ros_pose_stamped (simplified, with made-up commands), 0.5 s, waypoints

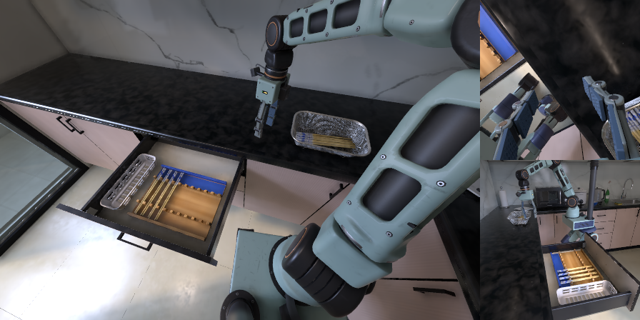R 454 118 936, -6 3 -100, 88 -46 -7, 74. Base. Camera -8 146 1348, 58 8 -81, 14 -99 0
pose: {position: {x: 0.4535, y: 0.1177, z: 0.9365}, orientation: {x: -0.856, y: -0.517, z: 0.016, w: 0.029}}
gripper: {position: 0.0743}
base: {forward: 0.0000, left: 0.0000, turn_left: 0.000}

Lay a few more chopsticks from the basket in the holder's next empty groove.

pose: {position: {x: 0.5006, y: -0.0629, z: 0.9408}, orientation: {x: -0.735, y: -0.677, z: 0.025, w: 0.031}}
base: {forward: -0.0001, left: -0.0001, turn_left: 0.000}
